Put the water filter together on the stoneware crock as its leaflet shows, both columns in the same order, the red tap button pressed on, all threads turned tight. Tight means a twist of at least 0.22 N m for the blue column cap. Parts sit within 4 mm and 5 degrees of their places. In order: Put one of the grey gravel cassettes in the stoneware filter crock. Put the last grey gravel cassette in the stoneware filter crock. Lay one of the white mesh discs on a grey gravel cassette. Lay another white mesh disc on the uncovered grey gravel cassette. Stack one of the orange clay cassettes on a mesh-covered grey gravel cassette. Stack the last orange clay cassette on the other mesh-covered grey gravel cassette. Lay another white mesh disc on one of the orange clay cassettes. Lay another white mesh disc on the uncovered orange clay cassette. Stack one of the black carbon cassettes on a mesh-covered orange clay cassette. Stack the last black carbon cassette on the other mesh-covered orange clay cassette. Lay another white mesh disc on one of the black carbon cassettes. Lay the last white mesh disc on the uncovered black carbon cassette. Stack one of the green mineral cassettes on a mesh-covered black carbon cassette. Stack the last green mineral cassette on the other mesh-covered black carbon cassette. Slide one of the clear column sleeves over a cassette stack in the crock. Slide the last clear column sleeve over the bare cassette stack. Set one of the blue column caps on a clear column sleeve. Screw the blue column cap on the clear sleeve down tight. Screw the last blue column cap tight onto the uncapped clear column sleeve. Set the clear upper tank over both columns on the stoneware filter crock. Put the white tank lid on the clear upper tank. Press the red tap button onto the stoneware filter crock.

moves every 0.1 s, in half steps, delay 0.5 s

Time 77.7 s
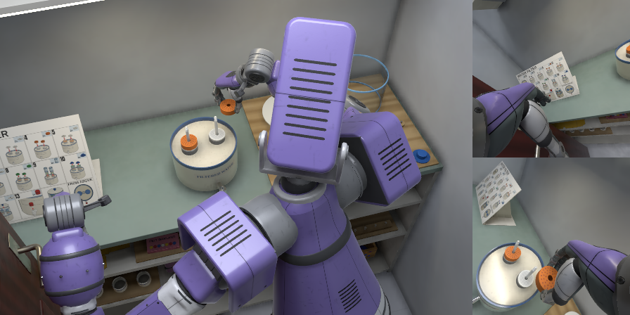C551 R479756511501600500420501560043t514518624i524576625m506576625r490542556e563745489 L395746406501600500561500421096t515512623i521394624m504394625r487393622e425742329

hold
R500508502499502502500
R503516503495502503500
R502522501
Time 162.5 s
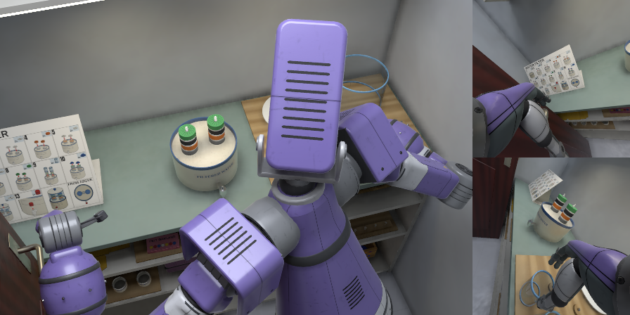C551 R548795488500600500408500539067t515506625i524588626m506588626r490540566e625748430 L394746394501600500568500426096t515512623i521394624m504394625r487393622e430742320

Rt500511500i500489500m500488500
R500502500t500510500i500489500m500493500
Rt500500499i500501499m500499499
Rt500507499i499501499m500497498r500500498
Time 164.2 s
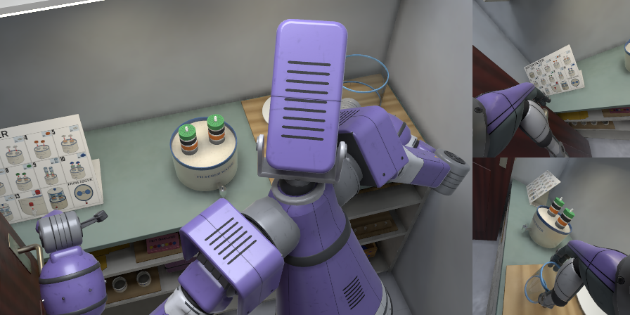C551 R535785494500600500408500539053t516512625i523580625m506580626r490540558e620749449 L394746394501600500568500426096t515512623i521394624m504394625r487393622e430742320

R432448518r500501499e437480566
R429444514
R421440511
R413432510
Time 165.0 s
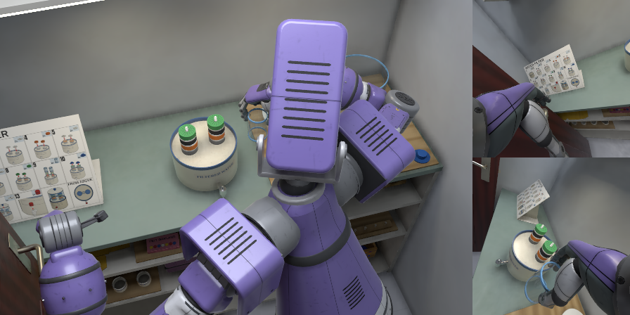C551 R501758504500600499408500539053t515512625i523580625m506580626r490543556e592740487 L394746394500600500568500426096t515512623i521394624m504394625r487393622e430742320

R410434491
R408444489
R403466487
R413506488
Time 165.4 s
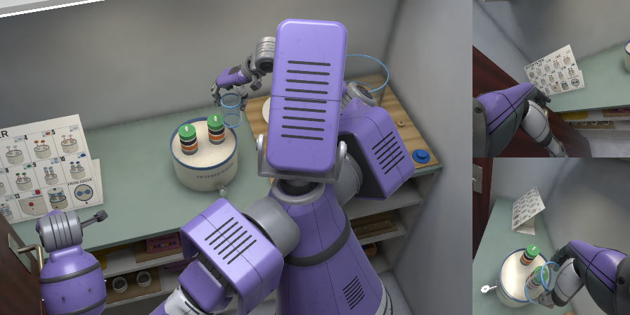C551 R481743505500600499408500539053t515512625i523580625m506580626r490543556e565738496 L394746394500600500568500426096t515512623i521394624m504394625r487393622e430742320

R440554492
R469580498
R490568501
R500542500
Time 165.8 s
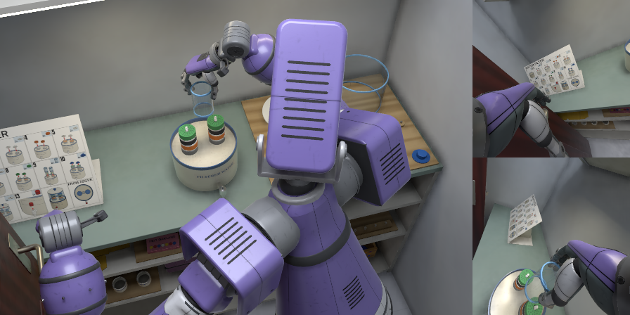C551 R461732502500600499408500539053t515512625i523580625m506580626r490543556e542730497 L394746394500600500568500426096t515512623i521394624m504394625r487393622e430742320

hold
hold
R500500500
hold
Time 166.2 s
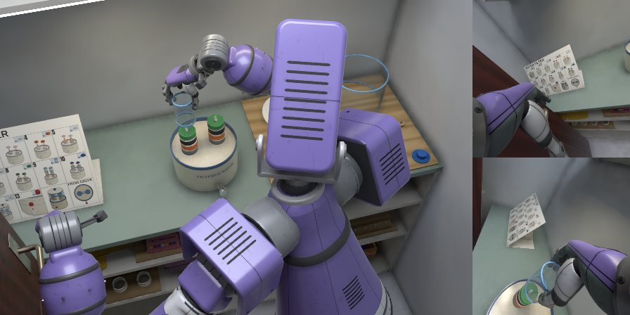C551 R453745501500600499408500539053t515512625i523580625m506580626r490543556e538736494 L394746394501600500568500426096t515512623i521394624m504394625r487393622e430742320

R500504500502500498500
R498514498
R496522499502500498500
R498528500
R500530500
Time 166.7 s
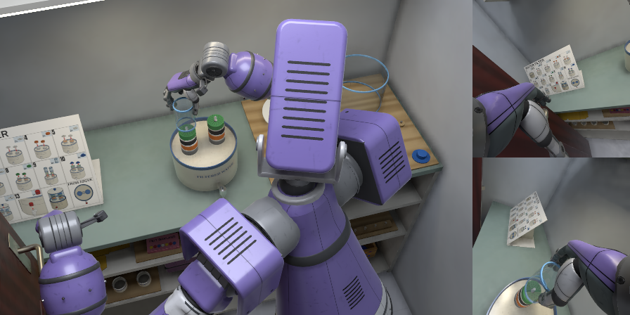C551 R453747501499600500408499539053t515512625i523580625m506580626r490543556e539738493 L394746394501600501568500426096t515512623i521394624m504394625r487393622e430742320

R500526500
R500528500
R500540500
R500548500
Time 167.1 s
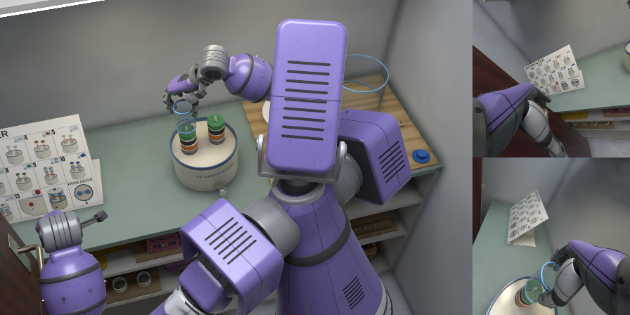C551 R452750501501600501408500539053t515512625i523580625m506580626r490543556e539739493 L394746394501600500568500426096t515512623i521394624m504394625r487393622e430742320

R502550500
R500550500
R500550500t499516498i500494500
R500546500
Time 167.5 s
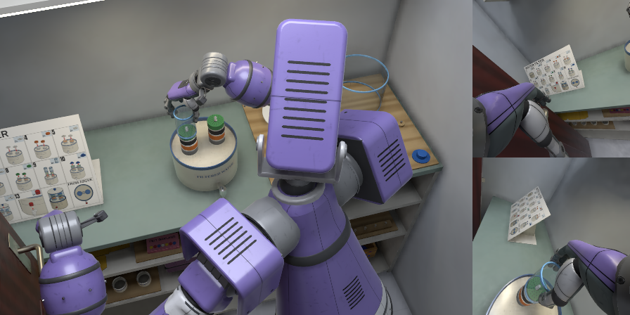C551 R452757501501600501408500539053t515512625i523580625m506580626r490543556e541743491 L394746394501600501568500426096t515512623i521394624m504394625r487393622e430742320

R500538500
R500524498t500509500i500497500m500495499
R500512500t501501500i499500500m500499500
R500504500t501499500i499501500m500501500
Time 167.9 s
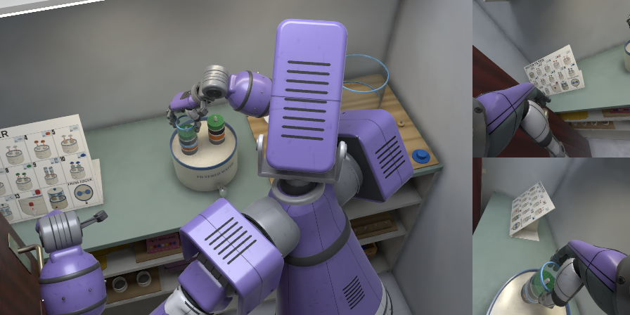C551 R452767501501600501408500539053t515512625i524581625m506580626r490543556e544748489 L394746394501600501568500426096t515512623i521394624m504394625r487393622e430742320

Rt501499500i500502500m500502500
Rt500499500i500503500m500502500
Rt500498500i500503500m500503500
Rt500496500i500504500m500505500r500499503
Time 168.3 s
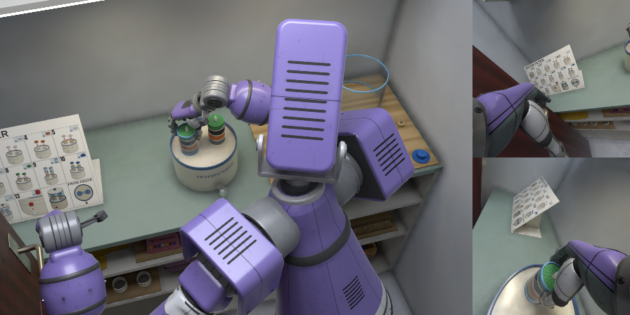C551 R452774501501600501408500539054t514512625i524580626m506580626r490543556e545750488 L394746394501600501568500426096t515512623i521394624m504394625r487393622e430742320

Rt500497500r500499505
Rt500499500r500499506e497506494
Rr500499506e487526478
Rr500499505e476542461
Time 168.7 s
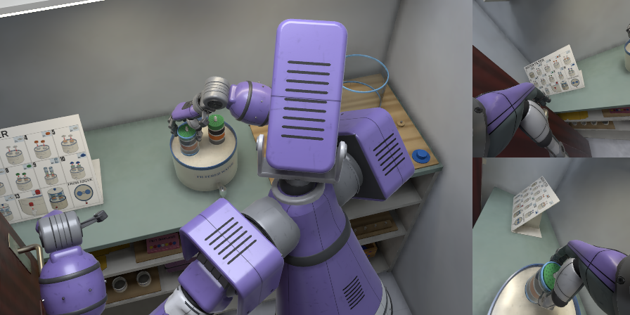C551 R452775501501600501408500539059t515509625i524584626m506583626r490543556e545750488 L394746394501600500568500426096t515512623i521394624m504394625r487393622e430742320

Rm500499500e471548452
R500500500502500500500e467542450
R500500500r500500501e464538448
Re463532451
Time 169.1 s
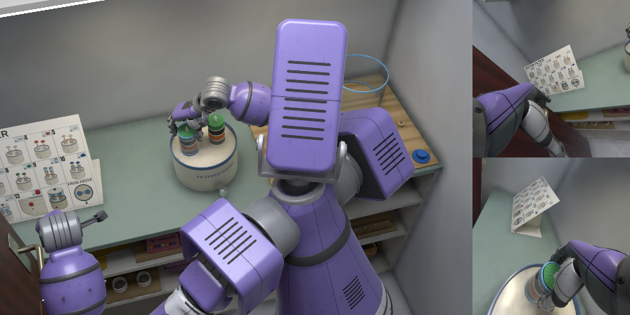C551 R452775501500600501408500539065t515507625i524586626m507587626r490541562e544753486 L394746394501600500568500426096t515512623i521394624m504394625r487393622e430742320

hold
hold
hold
hold
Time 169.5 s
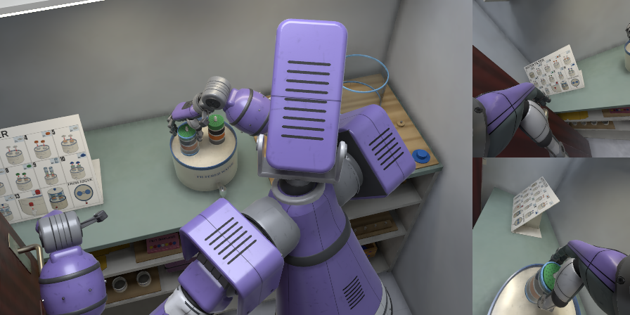C551 R452775501500600501408500539064t515507625i524586626m507586626r490541565e537762475 L394746394501600500568500426096t515512623i521394624m504394625r487393622e430742320

hold
R500484500t500499500i500501500m500502500
R500462500
R502430500e486464532
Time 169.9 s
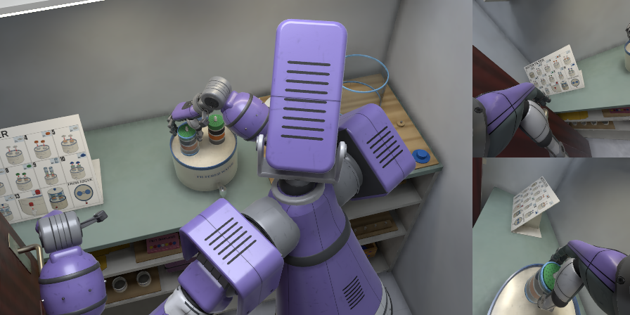C551 R452775501501600501408500539064t515507625i524586626m506586626r490541566e535764472 L394746394501600500568500426096t515512623i521394624m504394625r487393622e430742320

R508404499e484452543
R538402499e497460537
R570420496e523476531
R598468494498502500500e580494535
R616518494e639500537
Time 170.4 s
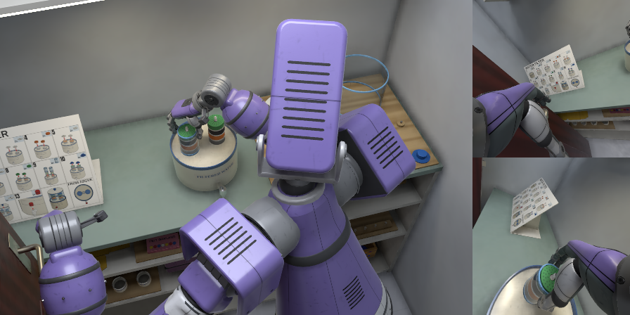C551 R452769501501600501408500539066t515507625i524587626m507588626r490541566e533760475 L394746394501600500568500426096t515512623i521394624m504394625r487393622e430742320

R620548491498502498500e656508516
R620558489e652518487
R616562490e642522462
R614562492e640516448
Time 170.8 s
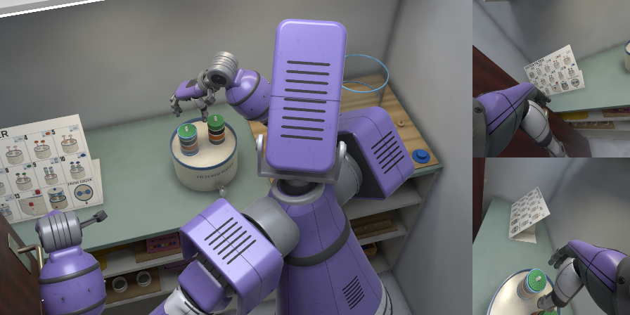C551 R463750500500600502408499539066t515507625i524587626m507588626r490541566e540755483 L394746394501600501568500426096t515512623i521394624m504394625r487393622e430742320

R616562492498502498500e640506436
R618560491e634498420
R614556492500502500500e618496406
R616560492e604498390
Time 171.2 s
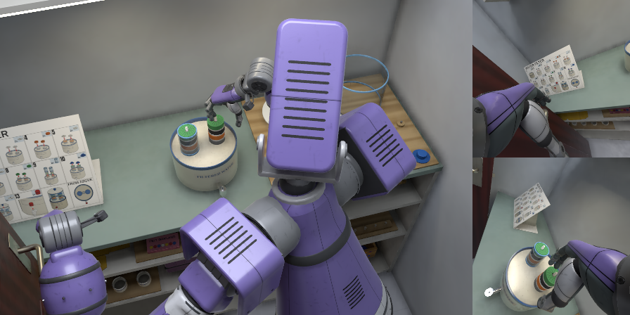C551 R488760499500600501409499540066t515507625i524587626m507588626r490541566e572758481 L394746394501600501568500426096t515512623i521394624m504394625r487393622e430742320

R614560490498502498500e582498383
R616556492e564494380
R622552493500502498500
R622542493500502498500
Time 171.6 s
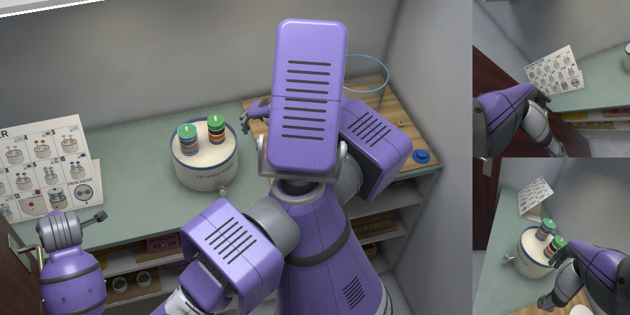C551 R513773497500600501409499541066t515507625i524587626m507588626r490541566e601759464 L394746394501600501568500426096t515512623i521394624m504394625r487393622e430742320

R616532492500502498500
R610524492
R582514494500502498500
R552506495
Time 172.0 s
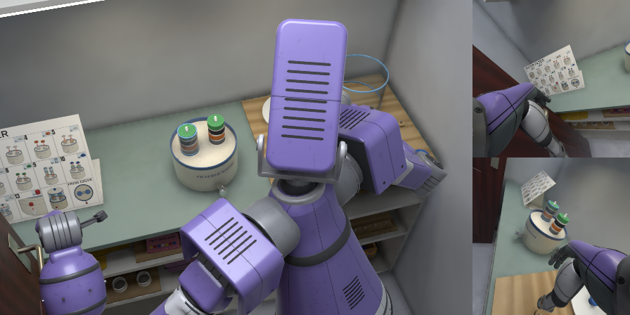C551 R538785495499600500409499542066t515507625i524587626m507588626r490541566e616758437 L394746394501600501568500426096t515512623i521394624m504394625r487393622e430742320

R524502499
hold
hold
hold
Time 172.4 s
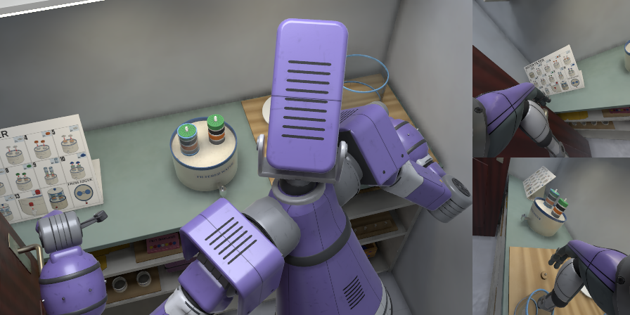C551 R563791493499600501410499543066t515507625i524587626m507588626r490541566e622753421 L394746394501600501568500426096t515512623i521394624m504394625r487393622e430742320

hold
R500514498
R500528498
R500540500498500500500
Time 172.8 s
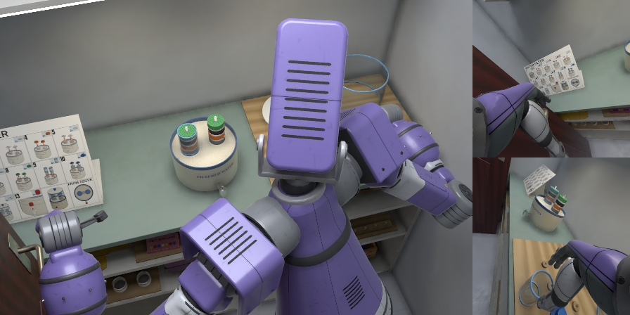C551 R567792493500600501410500544066t515507625i524587626m507588626r490541566e622752420 L394746394501600501568500426096t515512623i521394624m504394625r487393622e430742320

R500544500
R500538500
R500528500t500502500i500499500m500497500
R500516500t500508500i500493500m500491500
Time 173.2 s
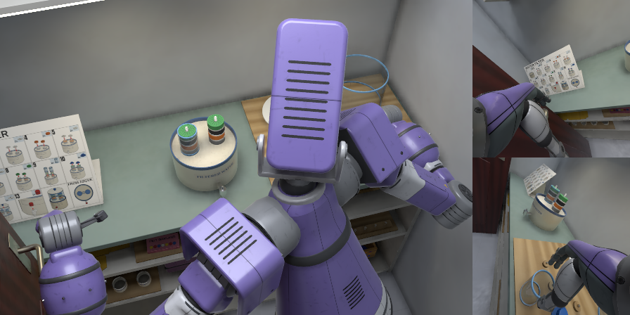C551 R567795493500600500410500544066t515507625i524587626m507588626r490541566e622753419 L394746394501600500568500426096t515512623i521394624m504394625r487393622e430742320

R500508500t500511500i500490500m500488500
Rt500511500i500490500m500493500
Rt500501500i500501500m500499499
Rt501507499i499499499m500497498r500500498
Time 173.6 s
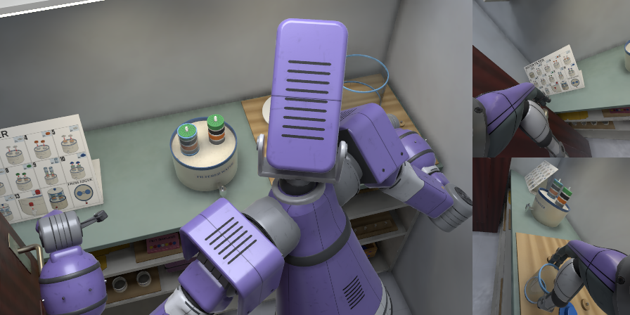C551 R567803493500600499410500544066t515507625i524587626m507588626r490541566e620755418 L394746394501600500568500426096t515512623i521394624m504394625r487393622e430742320

Rt501513498i499496499m500494498r500500497
R500498500t501514498i499494499m500493498
R500486500t501515498i500492499m500491498r500500497e500502498
R496468501m500490499r500500497
R478448503
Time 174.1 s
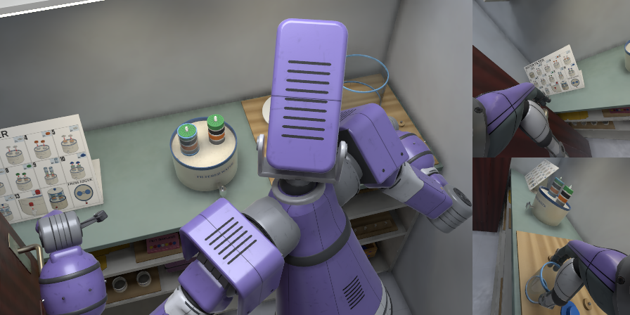C551 R567804493500600500410500544055t515511625i524582626m507581626r490541566e620755418 L394746394501600500568500426096t515512623i521394624m504394625r487393622e430742320

R457432508500502500500i499493500r500500497
R435434513
R420436517500502500500
R414442518500504500500r500501498
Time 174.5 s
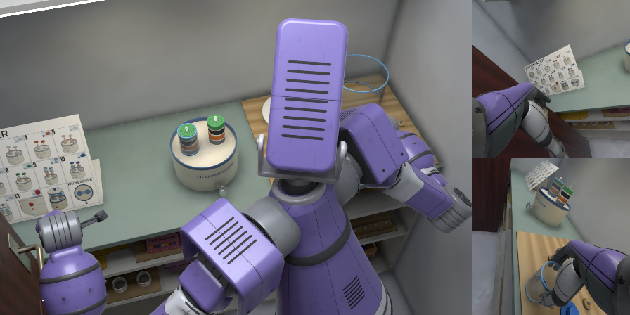C551 R567802493500600499410500544053t515513624i524581625m507581625r490541562e620755418 L394746394501600500568500426096t515512623i521394624m504394625r487393622e430742320

R415444516
R415444516500502502500
R413442516500502502500r500501498
R411442517500504502500e461474611
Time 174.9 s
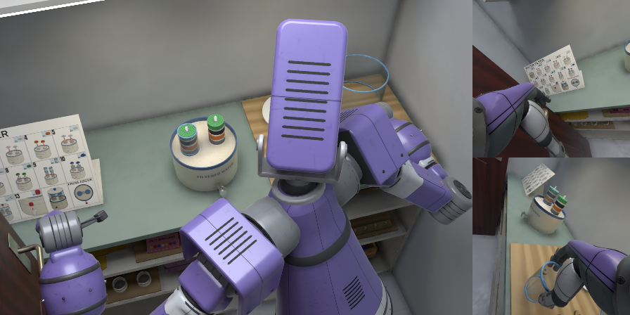C551 R556788495500600500411500545053t515512624i524581625m507580626r490541559e620754431 L394746394501600500568500426096t515512623i521394624m504394625r487393622e430742320

R413442516e455464611
R413442516500502502500e451450610
R415444516500502502500e448438602
R420444517500504502500e442442587
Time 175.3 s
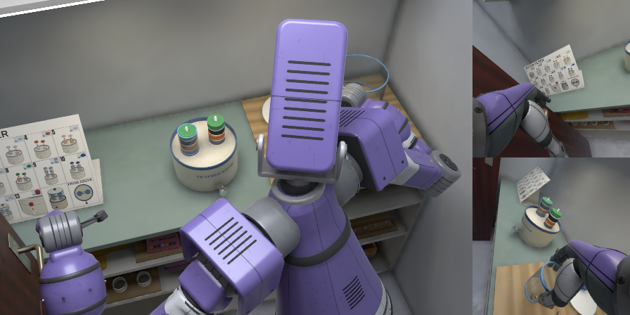C551 R538776499500600500412500547053t515512624i524581626m507580626r490542557e616752453 L394746394501600500568500426096t515512623i521394624m504394625r487393622e430742320

R426450517e427476567
R423450515498502502500e405508556
R415448514498502502500
R411444517502502502500
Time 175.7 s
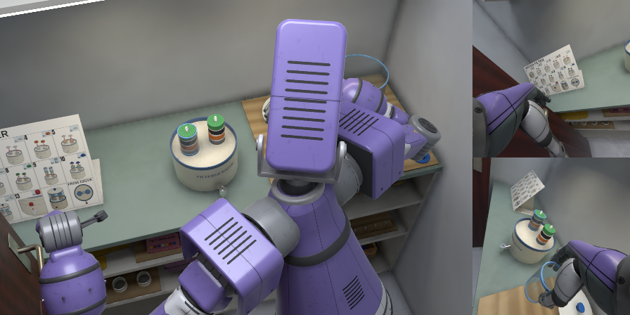C551 R519764502501600500413500548053t515512624i524581626m507580626r490543556e606741477 L394746394501600500568500426096t515512623i521394624m504394625r487393622e430742320

R407448517502502502500
R406464517500504502500
R409488517
R429508514t500515498r500501500
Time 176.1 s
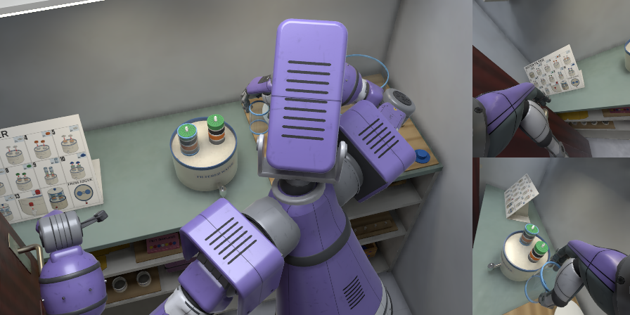C551 R502752506500600499414501551053t515512624i524581626m507580626r490543556e586739490 L394746394501600500568500426096t515512623i521394624m504394625r487393622e430742320

R457520508
R480520505
hold
hold
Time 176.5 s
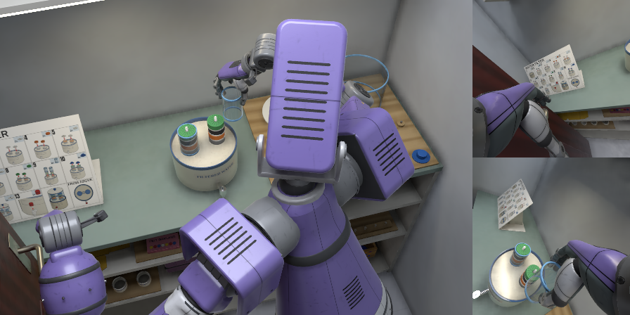C551 R482743509500600499415500553053t515512624i524581626m507580626r490543556e562738496 L394746394500600500568500426096t515512623i521394624m504394625r487393622e430742320

hold
R500510498502500500500
R498520498504500499500
R498528498
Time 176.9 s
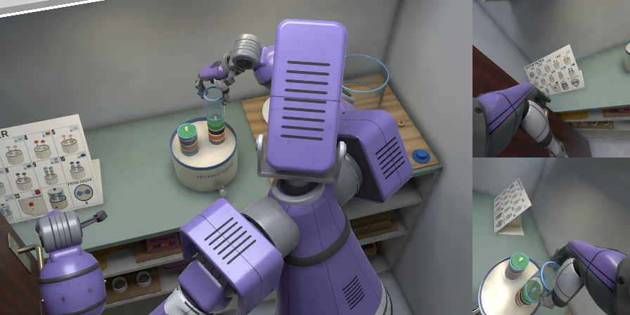C551 R474747511500600499415500553053t515512624i524581626m507580626r490543556e557740495 L394746394501600500568500426096t515512623i521394624m504394625r487393622e430742320

R500530500
R500528500
R500526500
R500534500
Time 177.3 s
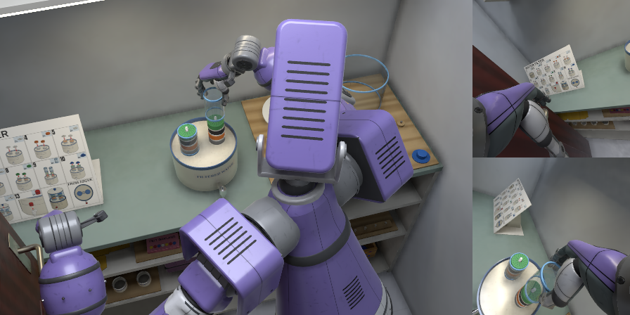C551 R474748511500600501415500553053t515512624i524580626m507580626r490543556e558741495 L394746394501600500568500426096t515512623i521394624m504394625r487393622e430742320

R500544500
R502550500
R502552502
R500550500
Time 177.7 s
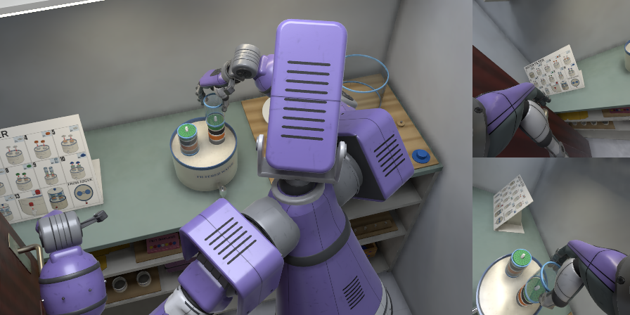C551 R473754511500600501415499553053t515512624i524580626m507580626r490543556e560744493 L394746394501600501568500426096t515512623i521394624m504394625r487393622e430742320

R500548500
R500540500
R500530500t500512499i500495499m500493498
R500514500t500504500i500498500m500498500
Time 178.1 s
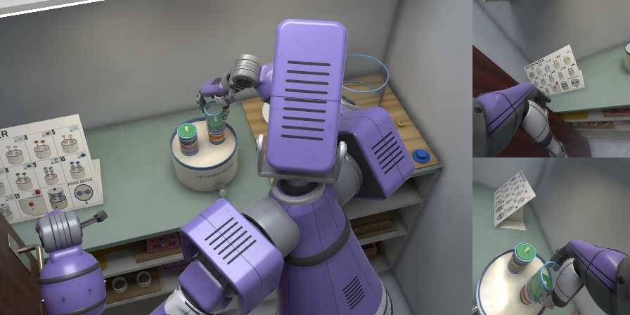C551 R474764511500600501415499553053t515512624i524580626m507580626r490543556e563748491 L394746394501600501568500426096t515512623i521394624m504394625r487393622e430742320

R500508500t500499500i500501500m500501500
R500502500t500499500i500502500m500501500
Rt500498500i500502500m500502500
Rt500498500i500502500m500502500
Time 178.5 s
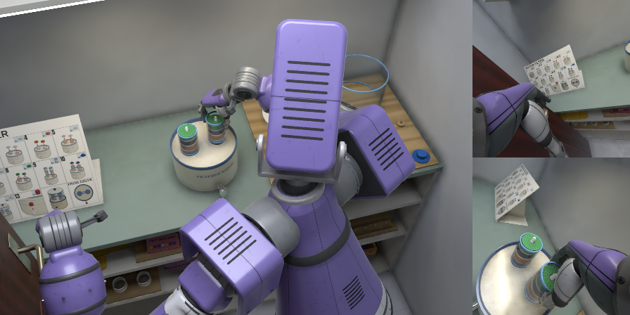C551 R474773511500600501415499553053t515512624i524581626m507580626r490543556e565751489 L394746394501600501568500426096t515512623i521394624m504394625r487393622e430742320

Rt500496500i500504500m500505500r500499502
Rt500497500r500499505
Rm500503500r500499505
Rr500499505
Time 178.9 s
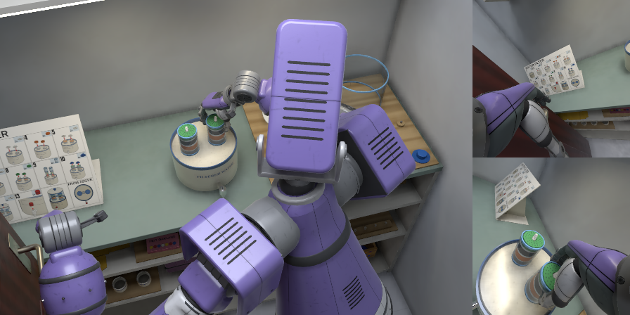C551 R474775511500600501415499553058t515510624i524583625m507583626r490543556e565751488 L394746394501600500568500426096t515512623i521394624m504394625r487393622e430742320

Rr500499505e490518485
Rm500500499r500499504e478540471
Rr500499503e470548462
Rr500499502e464548459
Re462542459
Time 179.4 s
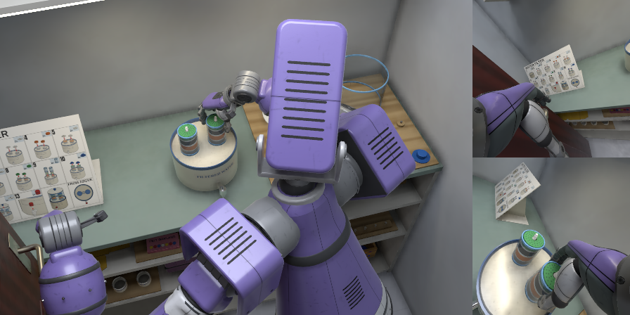C551 R474775511500600501415499553065t515507624i524586625m507587626r490542560e565751488 L394746394501600500568500426096t515512623i521394624m504394625r487393622e430742320

Re471530470
hold
hold
hold
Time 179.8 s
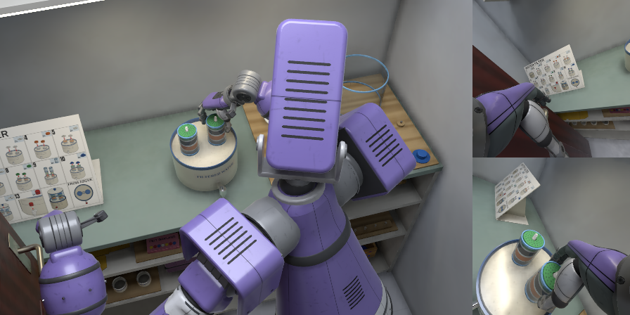C551 R474775511500600501415499553065t515507624i524586625m507587625r490541565e559760481 L394746394501600500568500426096t515512623i521394624m504394625r487393622e430742320

R500486500
R500466500
R502434500
R514414500500502500500t500503500i500497500m500497500
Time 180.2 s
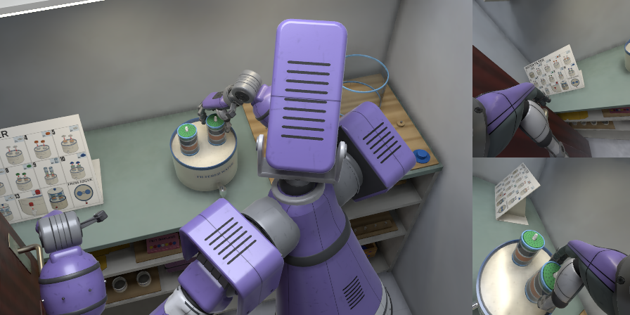C551 R474775511500600501415499553065t515507624i524586625m507587625r490540566e555764477 L394746394501600501568500426096t515512623i521394624m504394625r487393622e430742320

R549428503500508500500t500509500i500492500m500492500
R583464504498512500500t500512500i500488500m500488500
R604506505498512500500t500502500i499499500m500499500
R610538505500512500500t501506500i499497500m499498500r500500499
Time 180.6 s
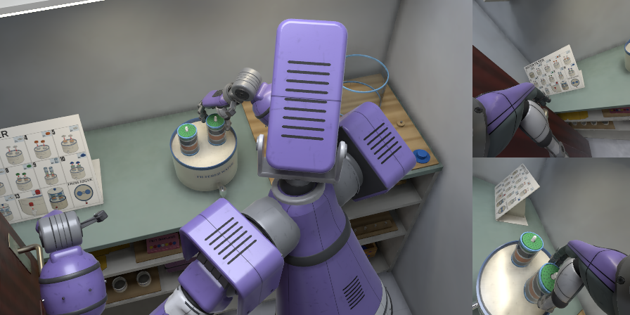C551 R474770511500600501415499553065t515507624i524586625m507587625r490540566e553762480 L394746394501600500568500426096t515512623i521394624m504394625r487393622e430742320

R612556504500514498500t500502500i500497500m500497500r500500501
R610558505500514498500t500504500m500495500r500500501e602524439
R610560505498514498500t500502500m500496500r500500501e597522428
R606558505498514500500t500505500i500498500r500500499e588516423
